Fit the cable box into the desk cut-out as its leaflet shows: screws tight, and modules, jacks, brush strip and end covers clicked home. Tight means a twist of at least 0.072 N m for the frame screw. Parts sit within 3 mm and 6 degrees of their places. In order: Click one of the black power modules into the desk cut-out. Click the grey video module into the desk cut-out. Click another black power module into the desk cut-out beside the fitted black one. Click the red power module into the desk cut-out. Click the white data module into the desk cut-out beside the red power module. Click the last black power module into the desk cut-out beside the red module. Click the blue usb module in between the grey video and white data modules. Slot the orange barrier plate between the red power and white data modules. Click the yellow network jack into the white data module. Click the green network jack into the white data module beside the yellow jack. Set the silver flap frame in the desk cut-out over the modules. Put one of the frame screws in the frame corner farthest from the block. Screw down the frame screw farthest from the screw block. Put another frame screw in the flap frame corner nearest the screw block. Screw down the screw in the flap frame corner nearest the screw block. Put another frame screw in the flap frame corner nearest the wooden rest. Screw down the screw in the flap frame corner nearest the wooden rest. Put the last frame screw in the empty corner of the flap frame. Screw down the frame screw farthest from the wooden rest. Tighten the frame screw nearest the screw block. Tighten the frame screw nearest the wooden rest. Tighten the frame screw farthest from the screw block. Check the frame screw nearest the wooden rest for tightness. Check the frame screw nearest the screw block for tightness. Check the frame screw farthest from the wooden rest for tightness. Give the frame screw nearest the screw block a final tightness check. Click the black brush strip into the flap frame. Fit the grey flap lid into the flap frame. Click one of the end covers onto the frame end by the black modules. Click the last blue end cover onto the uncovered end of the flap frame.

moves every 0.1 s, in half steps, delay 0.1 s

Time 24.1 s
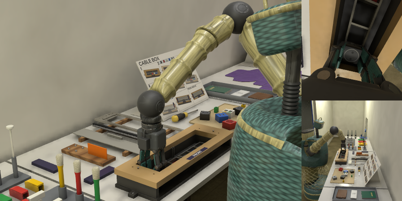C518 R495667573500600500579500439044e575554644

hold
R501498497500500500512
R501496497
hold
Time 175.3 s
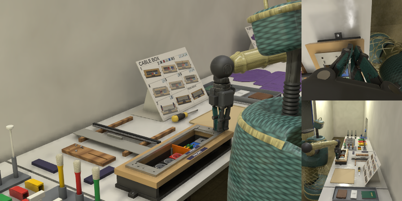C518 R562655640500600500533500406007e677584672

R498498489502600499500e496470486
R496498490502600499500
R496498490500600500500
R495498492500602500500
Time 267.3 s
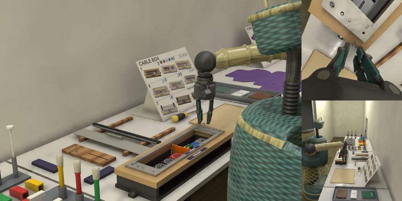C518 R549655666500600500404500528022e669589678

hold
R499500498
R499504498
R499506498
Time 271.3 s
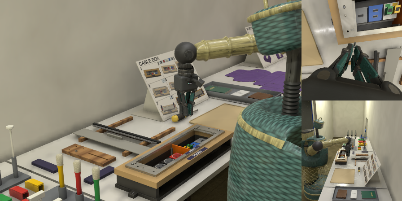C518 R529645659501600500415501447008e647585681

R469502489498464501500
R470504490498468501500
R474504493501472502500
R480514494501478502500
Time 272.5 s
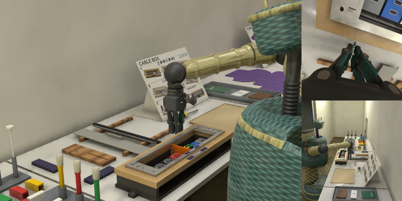C518 R520664656500600500439500421008e635594686

hold
hold
hold
hold
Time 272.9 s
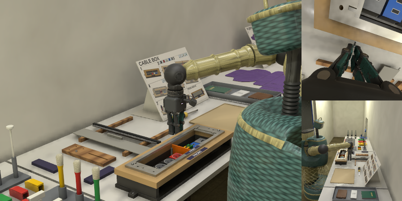C518 R520665657500600500439500421008e636595686

hold
hold
R504500495
R509500492
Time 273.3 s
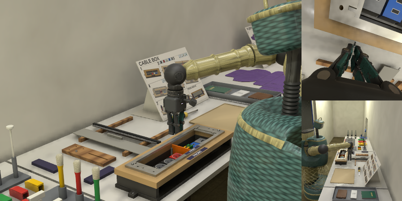C518 R520665656500600500439500421008e636595686

R509498492
R507498493
R504496495
R502494496
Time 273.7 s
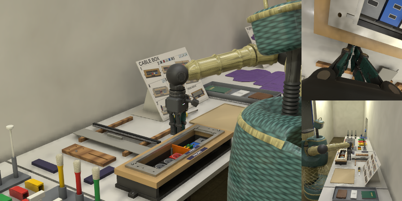C518 R522664655500600500439500421008e637594686

R502492499
R502492499
R502490499
R499490498
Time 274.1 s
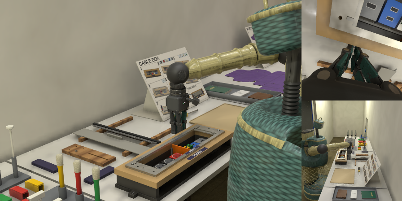C518 R522663655500600500439500421008e638594686

R499488498
R501486497
R501486497
R502486496
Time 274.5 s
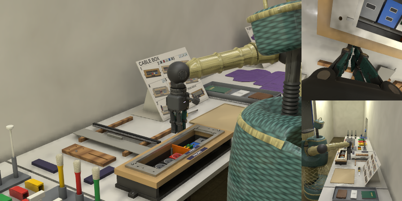C518 R522662655499600501439500421008e638593685

R502486496
R502488496
R502488496
R505490497
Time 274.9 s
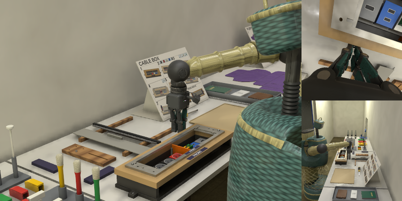C518 R522661654499600501439500421008e638592685

R505488497
R502488496
R502488496
R502490496
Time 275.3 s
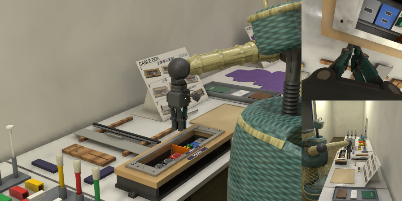C518 R522658654499600501439500421008e639591685

R502488496
R504490495
R504494495
R506496494
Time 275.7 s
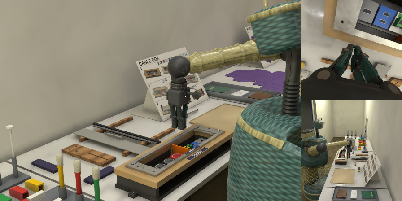C518 R523657654499600501439500421008e639590684

R507498493
hold
R506500494
hold
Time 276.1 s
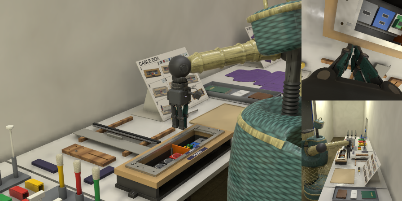C518 R523656654499600501439500421008e640590684

hold
hold
hold
hold
R506500494
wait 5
R502494496
R500488500
R498482501
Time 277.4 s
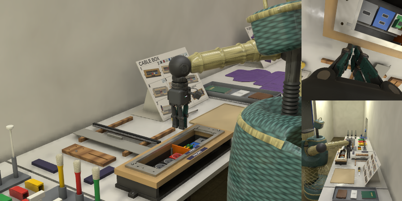C518 R523656654499600501439500421008e640590684

R497486499
R499492498
hold
hold
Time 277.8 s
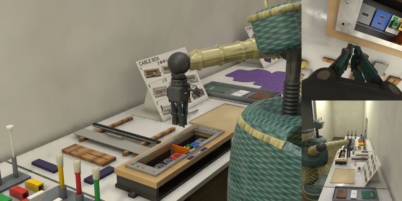C518 R523653654500600500439500421008e639589684

hold
R500476500e502498499
R500452500500496500500
R505444497500484500500
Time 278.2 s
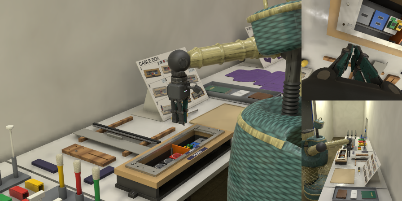C518 R523648654500600500440500420008e640588683

R508448495500468500500
R516468495500448500500
R521488492499432498500
R524500490499422498500e515532512
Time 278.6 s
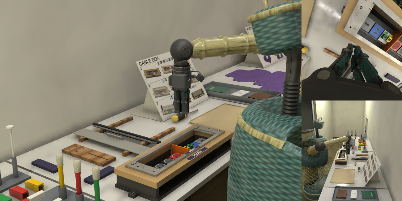C518 R526640653500600500467500406008e642587682

R524504490500418500500
R527506490498416501500
R526504488497416499500
R526504488499416498500e515530509
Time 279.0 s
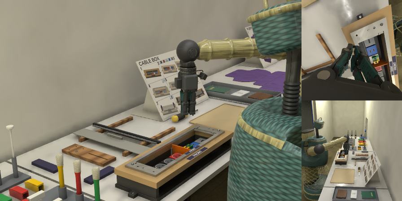C518 R532641650500600500537500407008e647595685

R526506488499416498500e515530509
R524506490500418500500e517528508
R522504491500424500500e516526507
R519508493499436498500
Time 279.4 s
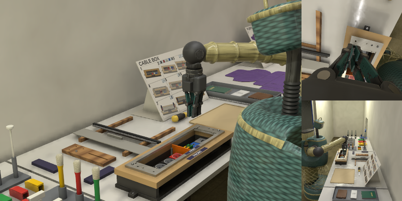C518 R538643648500600500584500446008e651601687

R515512493499448498500
R511522495500464500500
R507532496500478500500
R503532498498488501500
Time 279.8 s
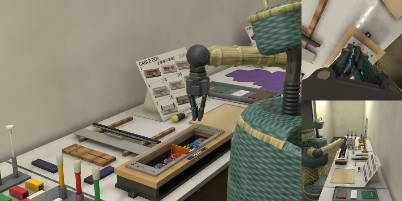C518 R541646647500600500596500471008e653604688

R500522500
R500510500
R499504498
hold
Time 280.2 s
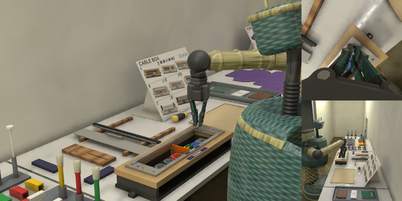C518 R541651647500600500597500475008e653607688

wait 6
R500500500
R500504500
R500506500
R500508500
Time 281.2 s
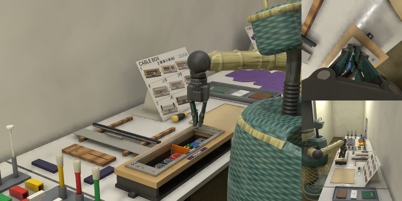C518 R541651647500600500597500475008e654607688

R500508500
R500506500
R499506498
R499506498502498499500
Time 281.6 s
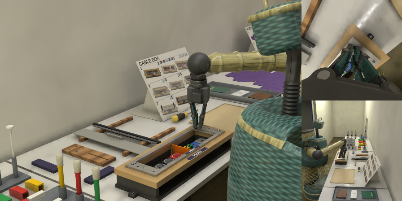C518 R541653647500600500597500475008e654608688

R500506500
R500506500500500500500
R499506498
R499502498
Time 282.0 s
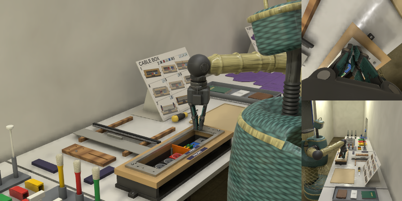C518 R541655647500600500597500475008e653608688

hold
hold
R497500499500500500510
hold
R499498498
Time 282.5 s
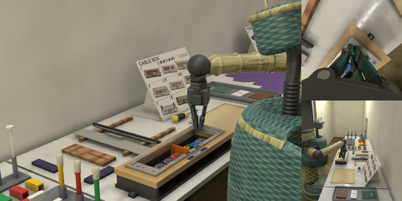C518 R541655647500600500597500475017e653608689

Re499508503
hold
hold
hold
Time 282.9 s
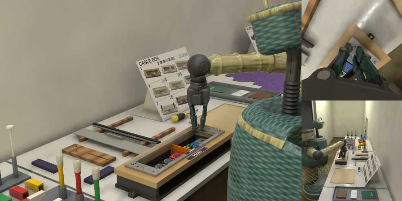C518 R541654647500600500597500475018e653609689

R500500500
hold
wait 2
R506500529500498500500
R513500554500490500500
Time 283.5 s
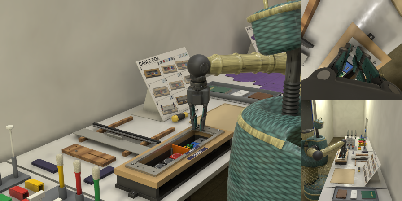C518 R541655648500600500597500475018e653609689

R507496541498454501500
R496492512500416500500
R489494498500400500500e485516507
R490498495500396500500e482524509
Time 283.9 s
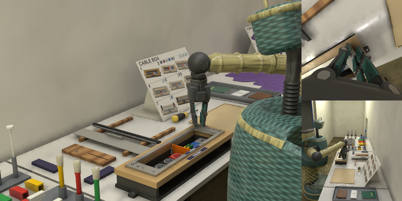C518 R541653654500600500596500528018e656613689

R492504495500396500500e484522508
R491504494500396500500e488520507
R493502493500398500500e485522507
R495502492500398500500
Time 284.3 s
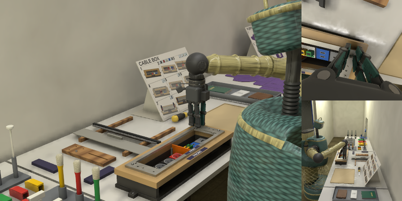C518 R540654653500600500547500588018e652618691

R497502492498410501500
R498504494500448500500
R501506497
hold
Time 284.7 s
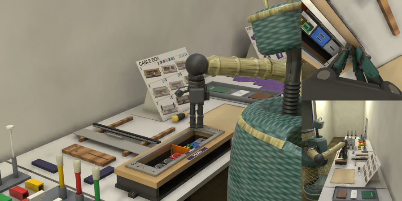C518 R540655652500600501507499600018e651619691

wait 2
R500502500
R500500500499502498482
hold
R500498500500510500500
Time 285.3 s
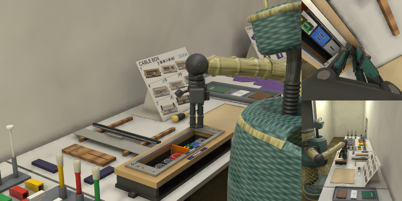C518 R540655652500600500507500600017e651619691

R500498504500548500500
R503498508502586499500e507484496
R504498507502602499500e511484495
R504498507502604499500e511484495
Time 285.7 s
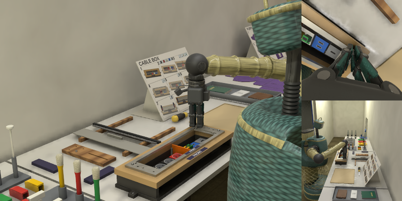C518 R540655653500600500550500587008e653617691

R506498506502606499500e513482494
R507498503502606499500e516484495
R508498502502604499500
R509498499502602499500
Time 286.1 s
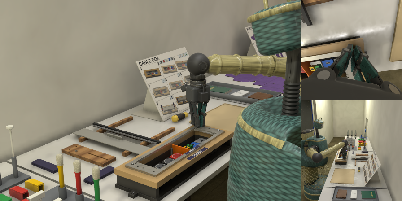C518 R542655655500600500597500524008e656613689

R508498497502600499500e509478492
R507498496502598499500e508484495
R506498494502600499500e508484495
R505498492502600499500e507480493
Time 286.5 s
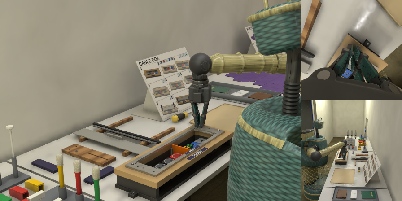C518 R544655655500600500587500450008e659609688

R504498491500602500500e509478492
R502498492500602500500e506482494
R499498491500600500500
R499498491500600500500
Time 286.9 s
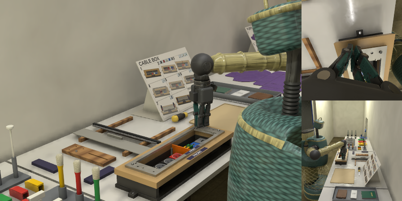C518 R545655653500600500536500407008e660606687

R496498490502600499500
R495498492502600499500e496476493
R493498493503600501500e497480495
R491498494503600501500e494478494
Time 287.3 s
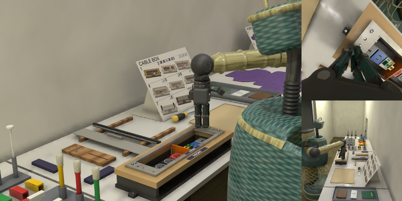C518 R545655651501600500461500408008e660600685

R490498495502600499500
R489498498502600499500
R489498498502602499500e492470491
R488498500502604499500e490474492
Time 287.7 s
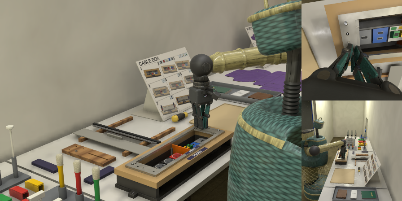C518 R543655649500600500405500470008e659593683

R489498502502604499500e489470490
R489498505502606499500e490466488
R490498506502600499500e490468488
R493498504502566499500
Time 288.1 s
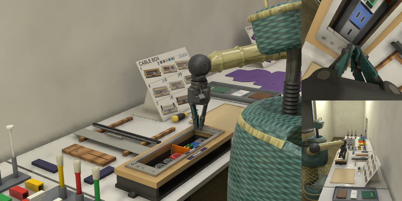C518 R541655650500600500411500546008e657587680

hold
hold
hold
R500498500499498498510
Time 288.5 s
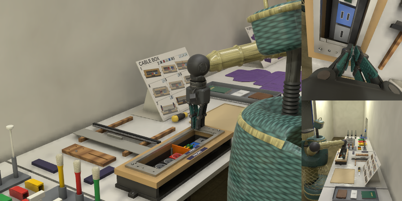C518 R541655650500600500422500563008e657586680

R500498500499488498500
R503494498500452500500
R505492497500414500500e506524510
R508494497500398500500e507532512
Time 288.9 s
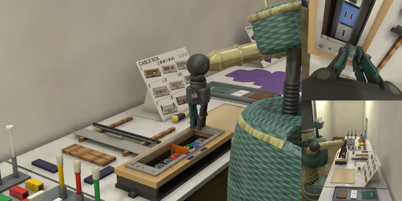C518 R541654650500600500409500542018e657588681

R509496499500396500500e507532512
R509496499498396501500e506530510
R508500502499398498500e506526510
R508502505500400500500
